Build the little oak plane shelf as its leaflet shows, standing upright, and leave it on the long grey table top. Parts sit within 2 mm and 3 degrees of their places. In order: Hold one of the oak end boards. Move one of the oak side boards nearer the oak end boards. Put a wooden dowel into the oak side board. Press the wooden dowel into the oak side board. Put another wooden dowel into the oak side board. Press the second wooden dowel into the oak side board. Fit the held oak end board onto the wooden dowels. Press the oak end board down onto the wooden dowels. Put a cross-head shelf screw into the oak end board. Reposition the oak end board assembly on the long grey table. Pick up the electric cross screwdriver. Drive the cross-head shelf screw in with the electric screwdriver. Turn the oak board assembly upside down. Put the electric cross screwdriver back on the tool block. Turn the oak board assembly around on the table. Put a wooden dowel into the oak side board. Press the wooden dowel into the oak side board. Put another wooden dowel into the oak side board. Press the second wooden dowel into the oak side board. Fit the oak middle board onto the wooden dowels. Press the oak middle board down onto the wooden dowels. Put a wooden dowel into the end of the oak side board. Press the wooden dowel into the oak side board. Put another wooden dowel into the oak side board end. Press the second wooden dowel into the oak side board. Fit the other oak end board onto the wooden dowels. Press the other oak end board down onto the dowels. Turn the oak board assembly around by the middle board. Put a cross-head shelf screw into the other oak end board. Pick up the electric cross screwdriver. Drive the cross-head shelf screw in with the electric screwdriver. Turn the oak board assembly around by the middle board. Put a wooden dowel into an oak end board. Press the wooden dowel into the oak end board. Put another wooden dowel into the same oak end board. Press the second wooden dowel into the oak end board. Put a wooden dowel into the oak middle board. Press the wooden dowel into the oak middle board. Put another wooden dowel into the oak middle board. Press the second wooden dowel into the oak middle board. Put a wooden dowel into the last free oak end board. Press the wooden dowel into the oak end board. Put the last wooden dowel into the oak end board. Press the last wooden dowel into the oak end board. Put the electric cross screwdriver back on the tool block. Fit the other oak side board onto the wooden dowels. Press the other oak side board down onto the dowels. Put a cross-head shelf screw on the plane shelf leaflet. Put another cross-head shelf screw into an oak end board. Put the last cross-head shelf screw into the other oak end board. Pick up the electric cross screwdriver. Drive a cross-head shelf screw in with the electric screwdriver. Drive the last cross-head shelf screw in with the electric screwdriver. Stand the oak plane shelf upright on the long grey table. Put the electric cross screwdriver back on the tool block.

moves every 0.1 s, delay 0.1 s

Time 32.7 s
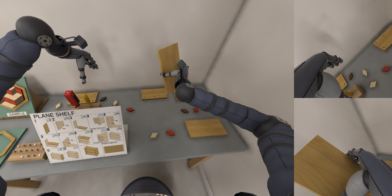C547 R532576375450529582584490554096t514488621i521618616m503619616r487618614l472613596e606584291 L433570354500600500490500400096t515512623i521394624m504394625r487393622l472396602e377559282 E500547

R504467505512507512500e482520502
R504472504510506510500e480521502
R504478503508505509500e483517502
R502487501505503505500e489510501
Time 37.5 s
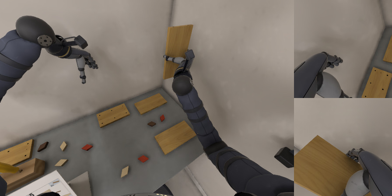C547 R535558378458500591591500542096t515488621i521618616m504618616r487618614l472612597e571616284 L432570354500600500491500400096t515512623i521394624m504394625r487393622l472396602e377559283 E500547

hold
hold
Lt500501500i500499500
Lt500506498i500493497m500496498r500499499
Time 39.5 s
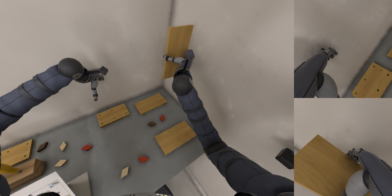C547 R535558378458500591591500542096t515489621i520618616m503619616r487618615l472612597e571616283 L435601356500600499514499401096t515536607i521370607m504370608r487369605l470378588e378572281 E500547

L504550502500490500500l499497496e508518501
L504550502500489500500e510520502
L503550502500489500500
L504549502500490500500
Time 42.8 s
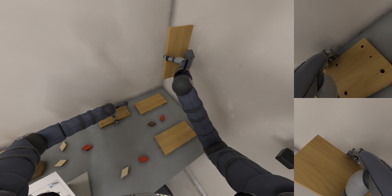C547 R535558378458500591591500542096t515489621i521619616m503619616r487618615l472612597e571616283 L438666358501600497550497413096t515525616i521377612m504377615r487380613l472397603e394599281 E500547

Lt500497502l500499500
Lt500497502
hold
Lt500497501l500502501
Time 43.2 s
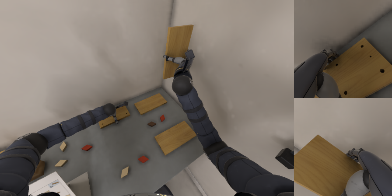C547 R535558378458500591591500542096t515489621i521619616m503619616r487618615l472612597e571616283 L438666358501600497550497413096t515521618i521377612m504377615r487379613l472397603e394599281 E500547

Lt500498501l500503502
Ll500501501
hold
Ll500503502
Lt500501499r500501500l500495497
Lt500496501i500504502m500503501r500502501l500486490
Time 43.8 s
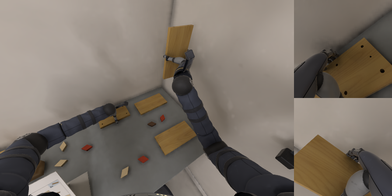C547 R535558378458500591591500542096t515489621i521619616m503619616r487618615l472612597e571616283 L438666358501600497550497413096t515519620i521377612m504377615r487379613l472400605e394599281 E500547

Lt500502499i500503503m500503503r500504503l500494497
Lt500500501i500504504m500505504r500505503l500504503
Li500504503m500504503r500500499
Li500507505m500506504r500499499l500504502
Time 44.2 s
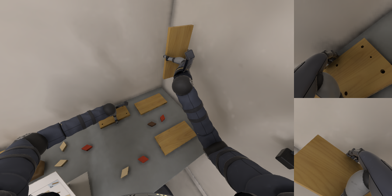C547 R535558378458500591591500542096t515489621i521619616m503619616r487618615l472612597e571616283 L438665359501600497550497413096t515519620i521380616m504381618r487382615l472397603e394599281 E500547

Lt500495502i500502501m500506503l499500500
Lt500493503m500500499l500499499
Li500506502m500502500r500501500l500494497
Lt501483504i500513506m500506502r500502501
Lt501471504i500518507m500511503r500503501
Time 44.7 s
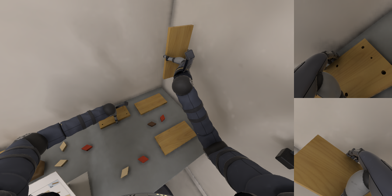C547 R535558378458500591591500542096t515489621i521619616m503619616r487618615l472612597e571616283 L438665358501600497550497413096t514517621i521382617m504383619r487381614l472397603e394599281 E500547

Lt501467504i499520507m500511503
Lr500502501
Rt501525504i500488505r502493503 Lm500512502
Lt500470504
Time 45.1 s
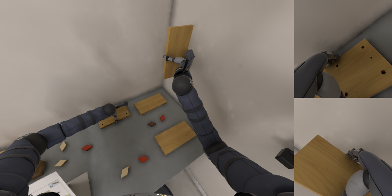C547 R535558378458500591591500542096t514489621i521619616m503619616r487618615l472612597e571616283 L438665358501600498549498413096t515514621i521383618m504384620r487383615l472393601e394599281 E500547

Lr500502501
Le499496503
Le497489508
L500500500e496482512
Le496479513
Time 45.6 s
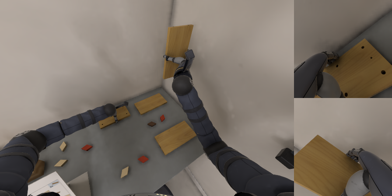C547 R535558378458500591591500542096t514489621i521619616m504619616r487618615l472612597e571616283 L438665359501600498550498413096t514514621i521384618m504384620r487383615l472393601e394596283 E500547

Le497478514
Le499478514
Le500478514
Le501477514
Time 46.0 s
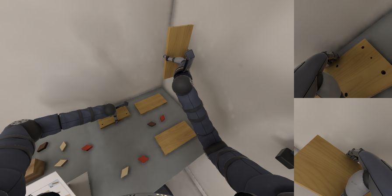C547 R535558378458500591591500542096t514489621i521619616m504619616r487618615l472612597e571616283 L438665359501600498550498413096t514514621i521384618m504384620r487384615l472393601e392587289 E500547

Le503478514
Le504479513
Le505479513
L499500499
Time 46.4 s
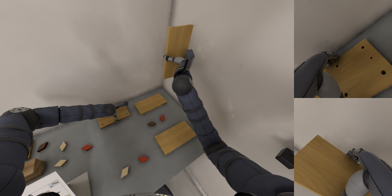C547 R535558378458500591591500542096t514489621i521619616m504619616r487618615l472612597e571616283 L439665359501600498550498413096t514514621i521384618m504385620r487384615l472393601e394578295 E500547

Rt502526504r500493503
hold
hold
L500498500
L500496500
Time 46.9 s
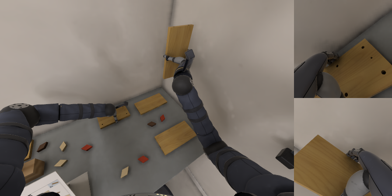C547 R535558378458500591591500542096t514489621i521619616m503619616r487618615l472612597e571616283 L438665359501600498549498413096t515514621i521384618m504385620r487384615l472393601e394575296 E500547

L500494500e499494501
L500491500e498491501
L500483499
L502475497
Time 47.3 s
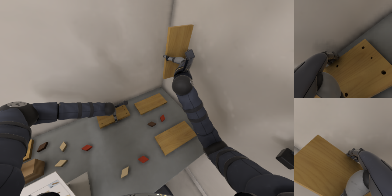C547 R535558378458500591591500542096t514489621i521619616m503619616r487618615l472612597e571616283 L438663358502600497550497413096t515514621i521384618m504385620r487384615l472393601e394573296 E500547

L511474485500502500500
L520479472500504500500
L527488462500505500500e498498499
L530496458500506500500e503502502
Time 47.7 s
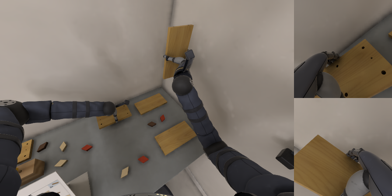C547 R535558378458500591591500542096t514489621i521619616m503619616r487618615l472612597e571616283 L444653350502600498546497411096t515514621i521384618m504385620r487384615l472393601e391569295 E500547

L532500457500507500500e508507504
L531501457500507500500t499470504i500519506m501512503e511510505
L531501456500506500500e512512506
L531500456500506500500e516513508
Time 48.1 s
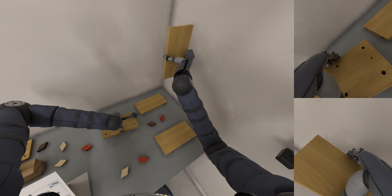C547 R535558378458500591591500542096t514489621i521619616m503619616r487618615l472612597e571616283 L458653331501600498537498407096t514514621i521384619m504385620r487384615l472393601e393571296 E500547

L531500456499506501500e520514510
L530501459499506500500e523518508
L523509469500505500500e520519505
L513516481500503500500e514517501
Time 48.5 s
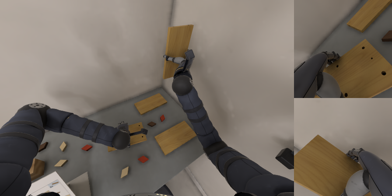C547 R535558378458500591591500542096t514489621i521619616m503619616r487618615l472612597e571616283 L471654313501600498529498404096t514515621i521385619m504385620r487384615l472393601e401578300 E500547

L505512491e508509500
Lt501470505
hold
hold
L501507500501500500500
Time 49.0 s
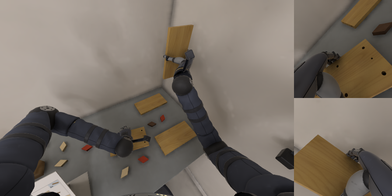C547 R535558378458500591591500542096t514489621i521619616m503619616r487618615l472612597e571616283 L474659310501600498527498404096t514515621i521385619m504385621r487384615l472393601e406583300 E500547

L501514500
L500514499501500501500
L500510499
L500505500
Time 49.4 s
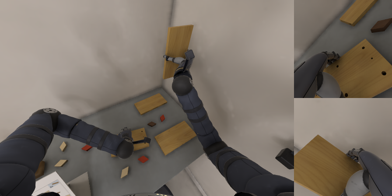C547 R535558378458500591591500542096t514489621i521619616m503619616r487618615l472612597e571616283 L474664310500600499527499404096t514515621i521385619m504385621r487384615l472393601e407586300 E500547

Lt502469505i499518506m499511503
hold
hold
L500500499t500485504i500509503m500506501
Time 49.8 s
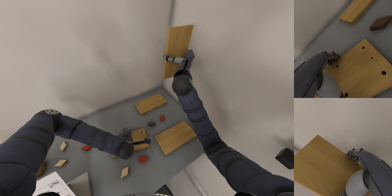C547 R535558378458500591591500542096t514489621i521619616m503619616r487618615l472612597e571616283 L474665310500600499527499404096t515515621i521385619m504385621r487384615l472393601e407587299 E500547

Lt499500500i501500500m501500500r501500500
Lt499501499i500499499m500498499r500498499l500499499
Lt499502498i500497498m500497497r500497498l500497498
Lt502503498i500497497m500496497r500495497l500496497
Lt502508495i500493494m500493494r500492493l500489491
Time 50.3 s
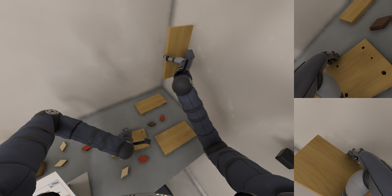C547 R535558378458500591591500542096t514489621i521619616m503619616r487618615l472612597e571616283 L474665310500600499528500404096t514517619i521382617m504383620r487382615l472392600e407587299 E500547

Lt501513492i500492494m500491493r500490492l499490491
Lt498511493r500494496l499492493
Lt499506495m500497497r500498499l499495495
Lr500501501l499496496
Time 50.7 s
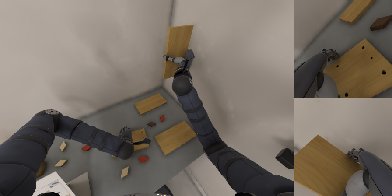C547 R535558378458500591591500542096t514489621i521619616m503619616r487618615l472612597e571616283 L474665310500600499527500404096t516530612i521374611m504374612r487372607l471382591e407587299 E500547

Lt500501499
hold
hold
L500487500
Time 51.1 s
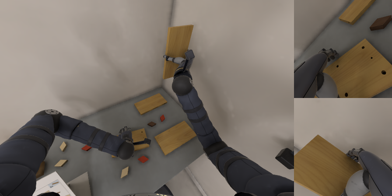C547 R535558378458500591591500542096t514489621i521619616m503619616r487618615l472612597e571616283 L474665310500600499527500404096t515532610i521374611m504373611r487373608l470378587e407587299 E500547

L500474500e496486505
L500470500e496484506
L499474499e496487504
L499484499
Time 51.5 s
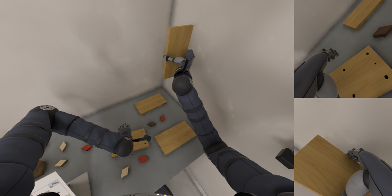C547 R535558378458500591591500542096t514489621i521619616m503619616r487618615l472612597e571616283 L474655310500600500527500404096t515532610i521374611m504373611r487373608l470378587e406582301 E500547

hold
hold
hold
L494488506500502500500t500493505i500510507m500508506r500508506l502508508
L486475514500504500500t500488508i500513510m500512509r500512509l502511510
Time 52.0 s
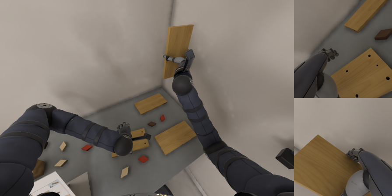C547 R535558378458500591591500542096t514489621i521619616m503619616r487618615l472612597e571616283 L473652310500600500528500404096t515532610i521374611m504373611r487373608l470378587e405580301 E500547

L480467519500504500500i500513509m500512509r500511509l501511510e471466493
L478464521500505500500i500514508m500512508r500511507l500511508e470464489
L477463522500506500500t500497502i500515506m500512506r500512505l500510507e469464484
Rt503525504i501488505m499496501 L477462522500506500500t500498502i500514504m500512504r500513503l500510506e470466480
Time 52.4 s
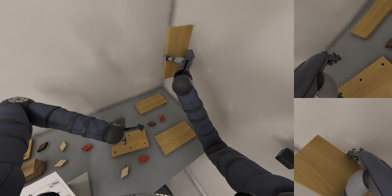C547 R535558378458500591591500542096t514489621i521619616m503619616r487618615l472612597e571616283 L466639318500600500521500402096t515521618i521389622m504387622r488386618l472391599e394568298 E500547

L478461523500506500500t500495503i500510501m500512501r500511502l500508504e471470477
L478462522500506500500t500492504m500512500r500507501l500506503e476472477
L477462522501505500500t500487504i500504500m500504500r500506500l500502501
Rt501525503m501496501 L477462522501505500500t500487503i500503500m500504500r500505500
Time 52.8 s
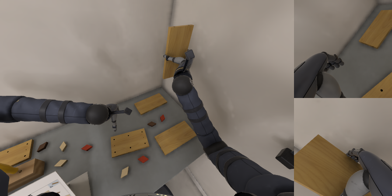C547 R535558378458500591591500542096t516489622i521619616m502619616r487618615l472612597e571616283 L456622328500600499512499401096t515515622i521404625m504403625r488401622l472402606e382553289 E500547

L478462523500506500500i500503500r500505500l500503501
L478462523500506500500t500495500
L478462522500505500500t500497500r500501500
L477462522500505500500e493486485
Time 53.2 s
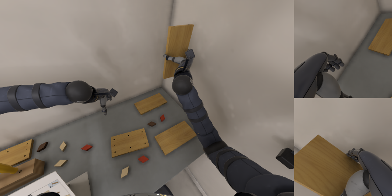C547 R535558378458500591591500542096t515489621i521619616m503619616r487618615l472612597e571616284 L446605338500600500503500400079t515502625i521408625m504407625r488407622l472405607e374546278 E500547

Rt500525503i501487505 L477462522501506500500t500493501i500504501m500503500e495486487
L478463522501506500500t500498500i500499500m500501500
L481467519500505500500t500494500i500503500m500502500
L485474515500504500500t501486500i500507500m500504500
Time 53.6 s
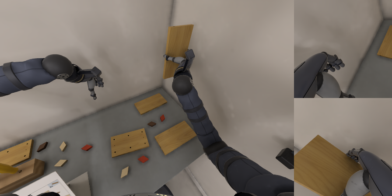C547 R535558378458500591591500542096t515489621i521619616m503619616r487619615l472612597e571616283 L436589348500600500495500400072t515497625i521410626m504409625r488407622l472406607e371541272 E500547

L492486508t500502499i500498500m500499500l501502501
L497496502
hold
Lt500504500l500499500
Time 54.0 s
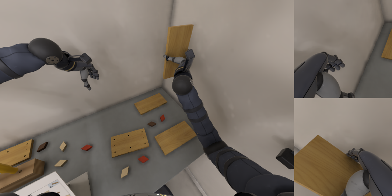C547 R535558378458500591591500542096t514489621i521619616m503619616r487619615l472612597e571616283 L432582352500600500491500400071t515495625i521409626m504409625r488407622l473407608e371539272 E500547

B500500501
B500500508
B500500520
L499499499 B500500535
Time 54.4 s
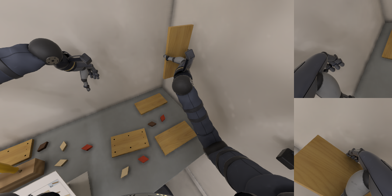C547 R535558378458500591591500542096t514489621i521619616m503619616r487619615l472612597e571616283 L432582352500600500491500400076t515499624i521407626m504408625r488407622l473406607e371539272 E500547

R497499499 L497499498 B500500549
R496499499 B500500559
B500500566
R499498499 B500500571
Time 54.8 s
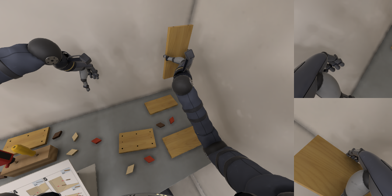C547 R535558378458500591591500542096t514489621i521619616m503619616r487619615l472612597e571616283 L431582352500600500491500400076t515499624i521407626m504408625r488407622l473406608e371539271 E500547

L500500499 B500500572
B500500570
R500499499 B500500565
B500500557
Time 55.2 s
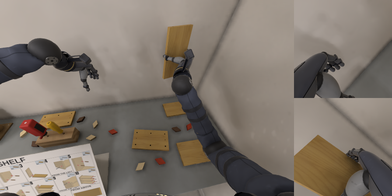C547 R535558378458500591591500542096t514489621i521619616m503619616r487619615l472612597e571616284 L431582352500600500491500400076t515499624i521407626m504408625r488407622l473406608e371540271 E500547

R501499499 L501499499 B500500546
L502499499 B500500533
R503499499 L503499500 B499500519
B497500504
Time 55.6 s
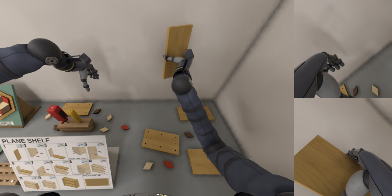C547 R535558378458500591591500542096t514489621i521619616m503619616r487619615l472612597e571616284 L431582352500600500491500400076t515499624i521407626m504408625r488407622l473406608e371540271 E500547

R503499499 L502499500 B488500489
Ri500487505m502495501r501493503 L502499499 B474501475
R503497495 B460501464
L503496493 B450502457
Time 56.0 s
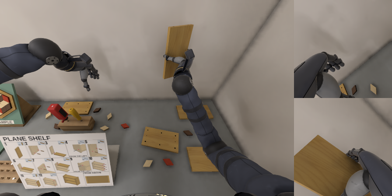C548 R535559377458501591591500542096t514489621i521619616m503619616r487619615l472612597e572616281 L432583352500600499491499400076t515499624i521407626m504408625r488407622l473406608e372539269 E500547

B444502451
R500497495 B444502451
R499500500 B450502456
B460502463
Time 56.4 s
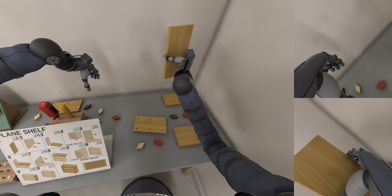C547 R536558378458500591591500542096t514489621i521619616m504619616r487619615l472612597e571616284 L432581353500600500491500400076t515499624i521407626m504408625r488407622l473406608e371540273 E500547

L498502503 B473501476
R498501504 B488500491
L497501502
L497502503
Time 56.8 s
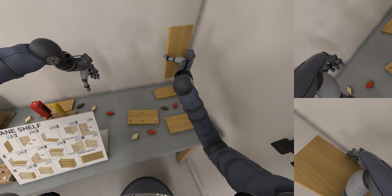C547 R536558378458500591591500542096t514489621i521619616m504619616r487619615l472612597e571616285 L432581353500600501491501400076t515499624i521407626m504408625r488407622l473406608e371540273 E500547

hold
hold
hold
hold
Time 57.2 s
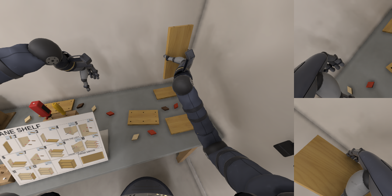C547 R536558378458500591591500542096t514489621i521619616m504619616r487619615l472612597e571616283 L432582352500600500491500400076t515499624i521407626m504408625r488407622l473406608e371540271 E500547

R499500500
Rt502525504m500495502r501494502
hold
hold
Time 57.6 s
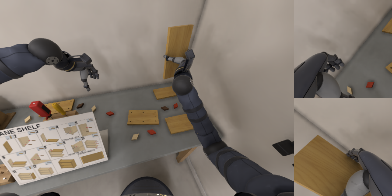C547 R536558378458500591591500542096t514489621i521619616m504619616r487619615l472612597e571616283 L432582352500600500491500400076t515499624i521407626m504408625r488407622l473406608e371540271 E500547

Lt500501500i500499500m500499500r500501500
Lt500505500i501494500m500496500r500514499l500505502
Lt500510499i502490499m501491500r501541483l504532501
Lt500511499i502490499m502488500r502550458l507552482
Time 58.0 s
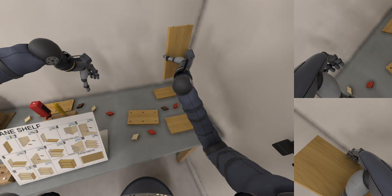C547 R535558378458500591591500542096t514489621i521619616m504619616r487618615l472612597e571616283 L432582352500600500491500400080t515501624i521405626m504407625r488411621l473407608e371540272 E500547

Lt500508499i501493499m502490500r502533451l506545457
Lr502511467l503520453
Lr501501488l500501475
Ll499497492
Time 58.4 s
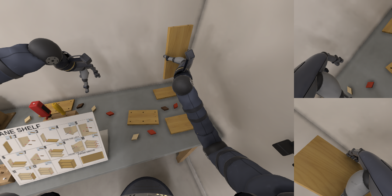C547 R535558378458500591591500542096t514489621i521619616m504619616r487618615l472612597e571616283 L432582352500600500491500400096t515512623i523394624m506394625r490460572l479463570e371540272 E500547

L498500499t500493501i500503501m500503500r500500496l500499497
L486500492500499500500t500484501i500511501m500512500
L472499484500498500500t500485501i500511501
Rt503526504m500496501r501495502 L460499477500497500500t500488500i500511500m500511500
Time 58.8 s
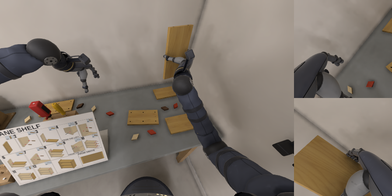C547 R535558378458500591591500542096t514489621i521619616m504619616r487618615l472612597e571616283 L429582351500600500492500400090t515504624i523399626m506398626r490460567l479460561e369540269 E500547

L454500474500497500500t500487500i500511500m500512500
L453500474500497500500t500486500i500511500m500512500
L454499475500496500500t500486500i500510500m500512500
L454499475500496500500t500489500i501511500m500512500
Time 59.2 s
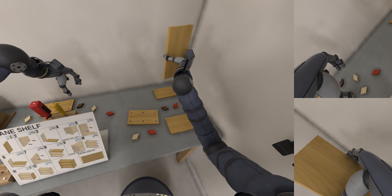C547 R536558378458500591591500542096t515489621i521619616m503619616r487619615l472612597e571616283 L411582341500600500496500400057t515487625i523415626m506415626r490460566l479461560e363547251 E500547

L454500474500496500500t500491500i500511500m500512500
L453500474499497500500t500491500i500512500m500513500
L453500474499497500500t500492500i500513500m500512500
L453500475500496501500t501488497i500508499m500507498r500499499l500500499e503515467
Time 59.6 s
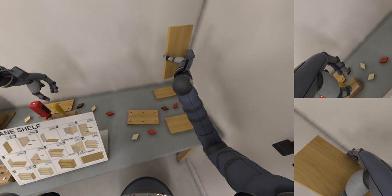C547 R536558378458500591591500542096t515489621i521619616m503619616r487619615l472612597e571616283 L390582329501600500502500400030t515474625i523429626m506430626r490460566l479461560e361553232 E500547

L454500475500496501500t500499500m500503500r500499500e504516470
L454499475500497500500t501490497i499507498m500506498r500500499e505515474
L453499474500497500500t503474489i498516495m499515494r500500497l500500498e506514477
L453500474499496500500t500499499i500500501m500502499r499500500l500501500
